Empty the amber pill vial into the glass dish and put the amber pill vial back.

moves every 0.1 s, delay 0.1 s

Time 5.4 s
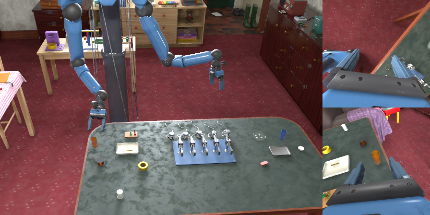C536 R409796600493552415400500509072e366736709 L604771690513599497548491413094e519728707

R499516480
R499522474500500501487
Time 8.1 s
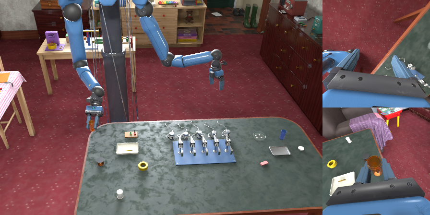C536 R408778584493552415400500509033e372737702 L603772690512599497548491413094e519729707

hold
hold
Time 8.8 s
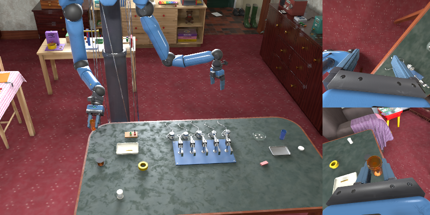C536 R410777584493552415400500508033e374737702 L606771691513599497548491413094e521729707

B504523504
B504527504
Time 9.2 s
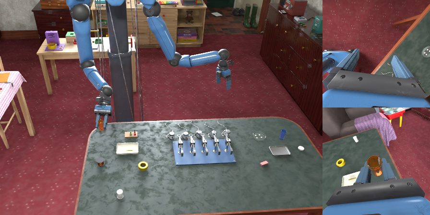C536 R423777583494552415400500507033e384737701 L618772693513599497549491413094e531729708

B506539506
B507543507
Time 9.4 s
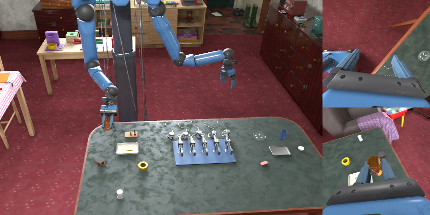C536 R433777583495552415400500506033e392737701 L626771694513599497550491414094e539729708

B508546508
B508549508
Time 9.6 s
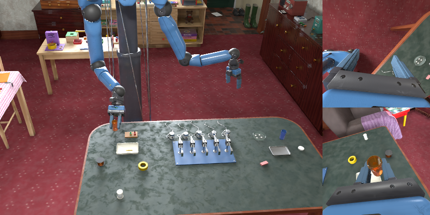C536 R444777583496552415400500505033e402737700 L636771696513599497551491415094e549729709

B508551508
B508554509
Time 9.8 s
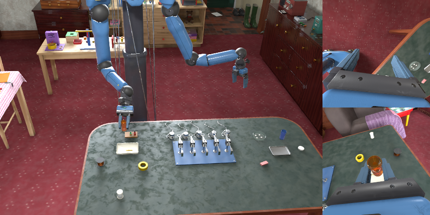C536 R458777583497552415400500504033e413737700 L648772699513599497552491415094e560729710

B509557509
B509559509
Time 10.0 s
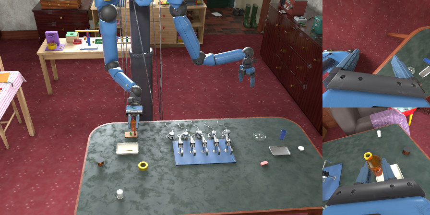C536 R472777583498552415400500502033e426737699 L660771702513599497553491416094e572729712

B509559510
B509560510
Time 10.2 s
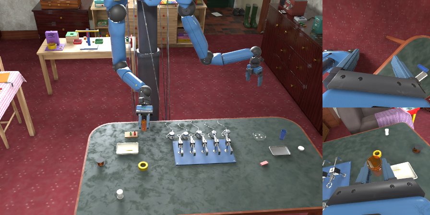C536 R487777583499552415400500501033e439737699 L674772705513599498555491417094e586729714

B510562510
B510562510
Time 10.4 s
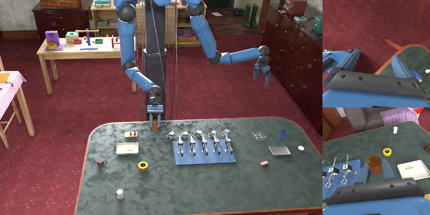C536 R503777584500552415400500500033e453737699 L688772708513599498556491418094e599729716

B510561510
B510561510
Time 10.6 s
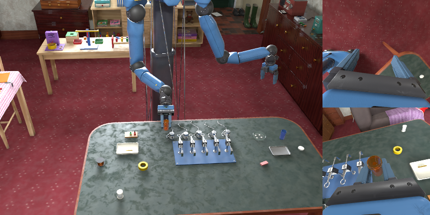C536 R519777585502552415400500498033e468737699 L702772712513599498557491418094e613729718

B509560510
B509559510
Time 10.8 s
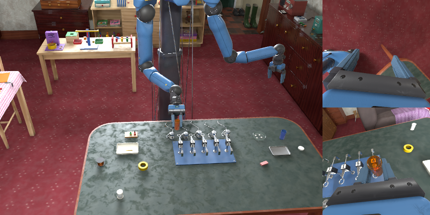C536 R535777586503552415400500496033e482737699 L716772716513599498558491419094e627729721

B509558509
B509556509
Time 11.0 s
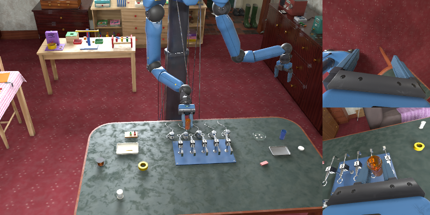C536 R551777587504552415400500495033e495737700 L730772720513599498560491420094e640729724

B508553509
B508551508
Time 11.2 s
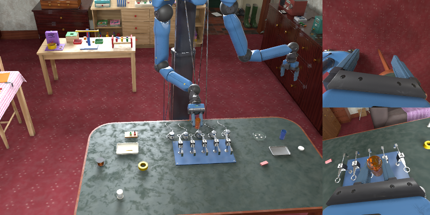C536 R565777589505552415400500493033e508737701 L742772724513599498561491421094e653729727

B508549508
B508545508
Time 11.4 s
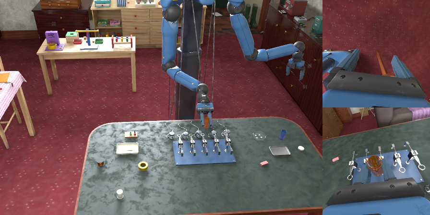C536 R578777590506552415400500492033e520737701 L754772728513599499562491422094e665729729

B507542507
B506538506
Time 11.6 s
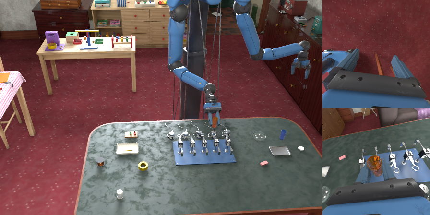C536 R589776592507552415400500491033e531737702 L764772731513599499563491423094e675729732

B505535505
B505530505
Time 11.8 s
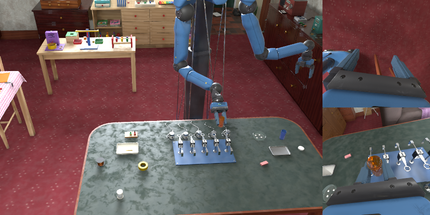C536 R599777593508552415400500490033e540737703 L772772734513599499563491423094e684729734

B505526504
B504522504
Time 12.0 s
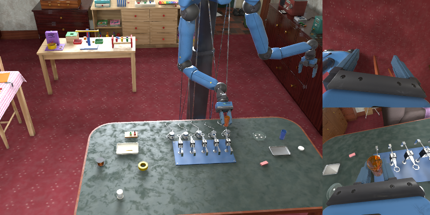C536 R607776594509552415401500489033e547737704 L778772737513599499564491424094e691729736

B503518503
B502513502
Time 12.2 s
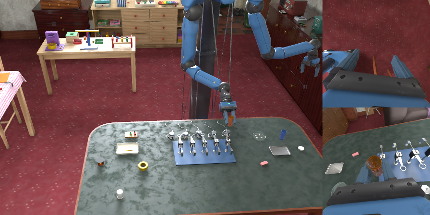C536 R612777595509552415401500489033e552737704 L783772738513599499564491424094e696729737

B501508501
hold
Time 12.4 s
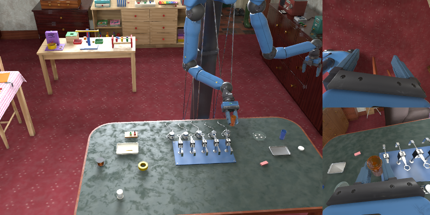C536 R615777595509552415401499489033e556737704 L786772739513599499564491424094e699729738

hold
hold
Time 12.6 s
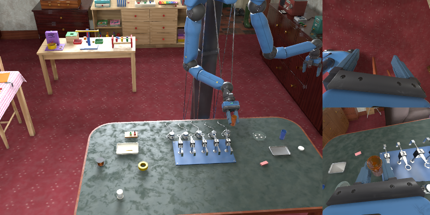C536 R615776596509552415401500489033e556737705 L786772739513599499564491424094e700729738

hold
hold
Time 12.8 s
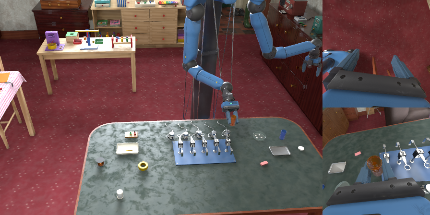C536 R615777596510552415401500489033e556737705 L785771739513599499564491424094e699729738

hold
hold
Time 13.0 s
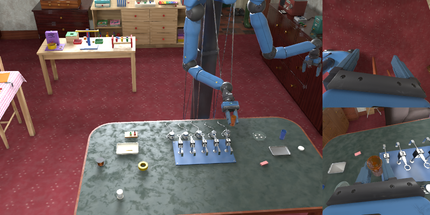C536 R615777596510552415401500489033e556737705 L785772739513599499564491424094e699729738

hold
hold
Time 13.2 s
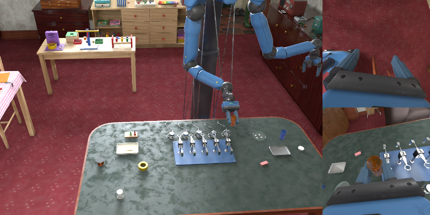C536 R615777596510552415401500489033e556737705 L786772739513599499564491424094e699729738

R505500501501500498500
R513501503502500496500
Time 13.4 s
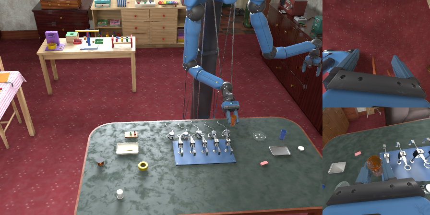C536 R615777596510552415401500489033e556737705 L785772739513599499564491424094e699729738

R525502506503500492500
R535503509504500488500
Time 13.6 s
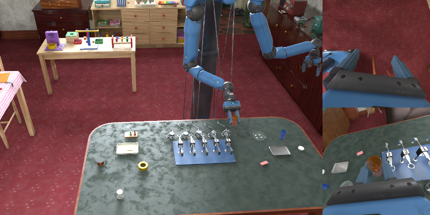C536 R619777597512553416401504489033e557737704 L785772739513599499564491424094e699729738

R541504510505501485500
R544506510506501484500
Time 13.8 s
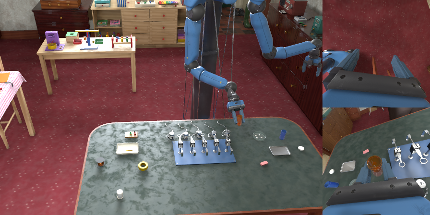C536 R627778598517554418402515490033e559737702 L785772739513599499564491424094e699729738

R544507511506501483500
R543508511506501483500
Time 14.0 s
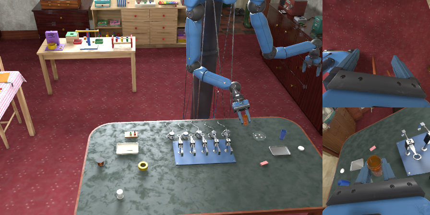C536 R637779601523555420404528492033e562737699 L785772739513599499564491424094e699729738

R542509510507501483500
R540510509507501483500
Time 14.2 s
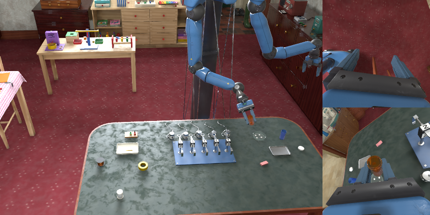C536 R647781603529555422409540494033e565737697 L785772739513599499564491424094e699729738

R538512510506502483500
R536513509506503484500
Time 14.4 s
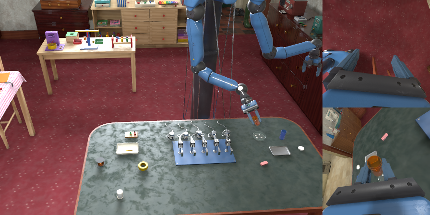C536 R655784605535555424415552498033e569736694 L785772739513599499564491424094e699729738

R534515509507503484500
R532516508507503484500
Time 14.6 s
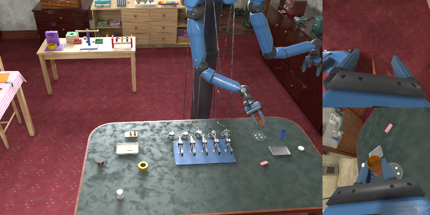C536 R664787607540554426422562503033e573736692 L785772739513599499564491424094e699729738

R528516506506504485500
R523515506506503487500
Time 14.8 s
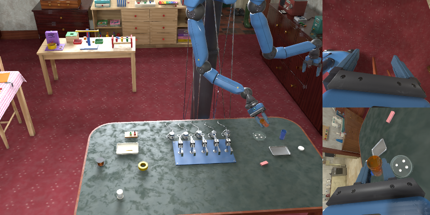C536 R670790608544552427430571508033e578734690 L785772739513599499564491424094e699729738

R516512505505502491500
R509507503503502495500
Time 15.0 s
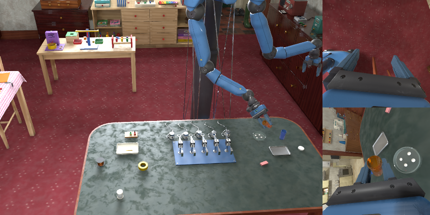C536 R675794609547551428437576512033e582733688 L785772739513599499564491424094e699729738

R504503501
R500501501500500499500
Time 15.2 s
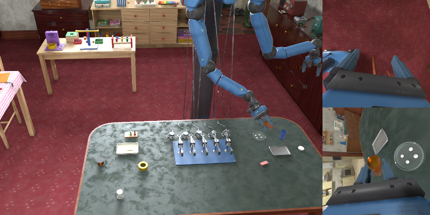C536 R677795610548551428439578515033e585732687 L785772739513599499564491424094e699729738

hold
hold
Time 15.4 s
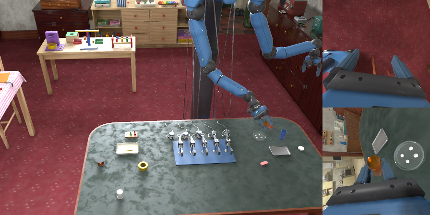C536 R677795610548550428439578514033e585732687 L785772739513599499564491424094e699729738

R500499499
hold
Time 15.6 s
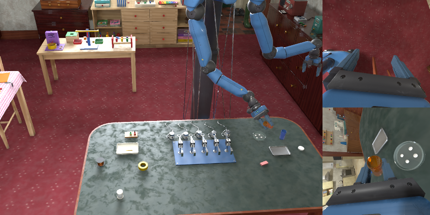C536 R677795610548550428440578514033e585732687 L785772739513599499564491424094e699729738

R500500500501501499500
R500502500501502498500
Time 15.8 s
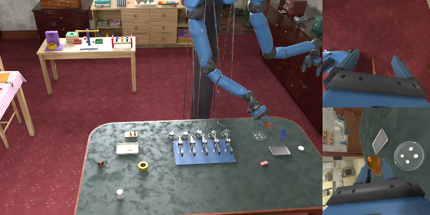C536 R677795610548550428440578515033e585732687 L785772739513599499564491424094e699729738

R500504499503503495500
R500506498505505492500
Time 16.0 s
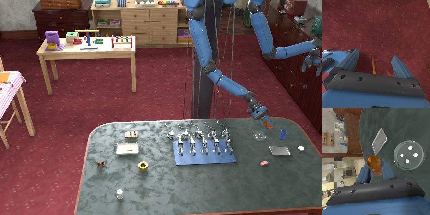C536 R677796610548550428442580517033e585732687 L785772739513599499564491424094e699729738

R500508498506507489500
R501510498508508487500
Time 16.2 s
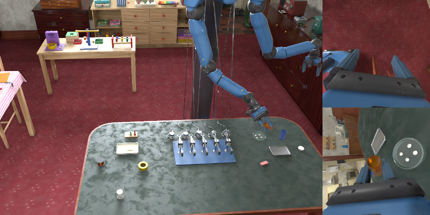C536 R677797609549550428449583523033e586732687 L785772739513599499564491424094e699729738

R501511498508509487500
R500510498508509487500
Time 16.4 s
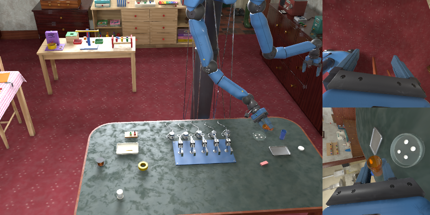C536 R677800608549549428459586531033e587731686 L785772739513599499564491424094e699729738

R500509499508509487500
R500507498509509486500
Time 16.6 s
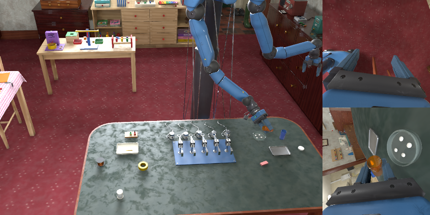C536 R677802608549548427470587538033e589730684 L785772739513599499564491424094e699729738

R499505497509509486500
R498502497508509486500
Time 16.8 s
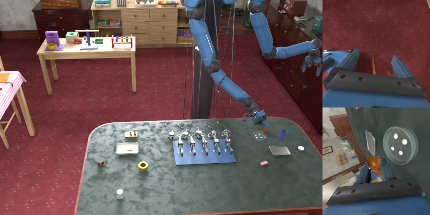C536 R677803608549548427482587546033e591729683 L785772739513599499564491424094e699729738

R499500497508509486500
R498500497508508486500
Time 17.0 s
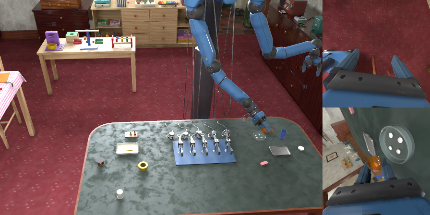C536 R677804607549547427495586552033e592729683 L785772739513599499564491424094e699729738

R498500497508508487500
R497500497509508487500
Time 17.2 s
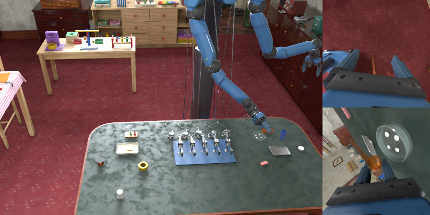C536 R676804606550546426507582557033e592729682 L785772739513599499564491424094e699729738

R497499497508508486500
R497500498508508486500
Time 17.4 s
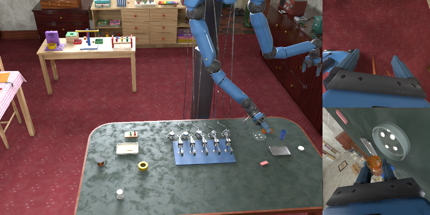C536 R676804606550546426519577561033e592729682 L785772739513599499564491424094e699729738

R497500498508508486500
R497500497509508486500
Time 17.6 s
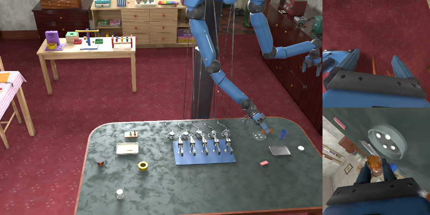C536 R675804605550545426531570564033e591729682 L785772739513599499564491424094e699729738

R497500497509508486500
R497500497508508486500
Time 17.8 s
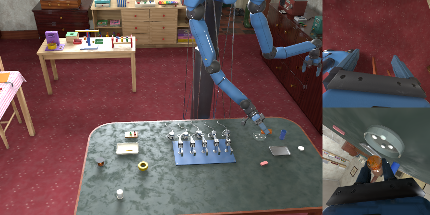C536 R674804604550545426542562566033e591729682 L785772739513599499564491424094e699729738

R497500497508508487500
R497500497509508487500
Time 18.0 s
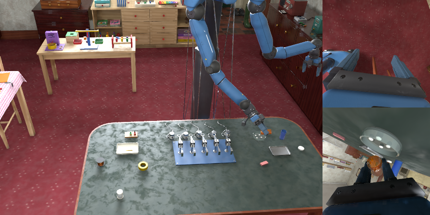C536 R674804604550544426553553567033e591729681 L785772739513599499564491424094e699729738

R496500497509508486500
R496500497509508486500
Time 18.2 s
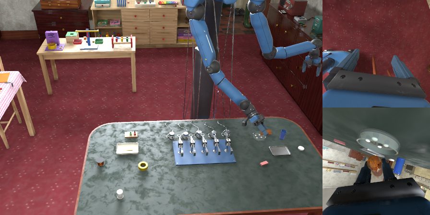C536 R673804603550544425562542566033e591729681 L785772739513599499564491424094e699729738

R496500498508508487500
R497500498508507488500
